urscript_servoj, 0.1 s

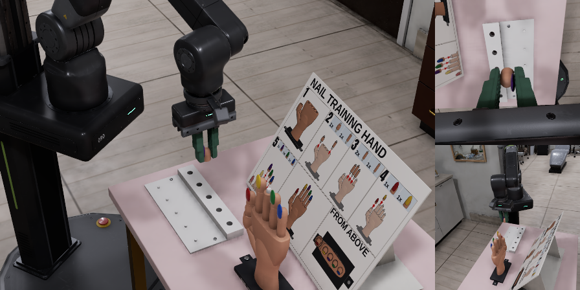R joints 15 35 86 3 59 18, 515 -182 213, 2 4 -100, -57 -82 -5, 17. Torso joints 506. Camera 1022 -1111 1018, -37 71 -60, 89 46 0
servoj([0.2684, 0.6058, 1.5063, 0.0548, 1.0231, 0.3085])
rq_move(215)
set_torso([0.506])

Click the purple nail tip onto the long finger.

servoj([0.2796, 0.6454, 1.3364, 0.0513, 1.1512, 0.3052])
rq_move(255)
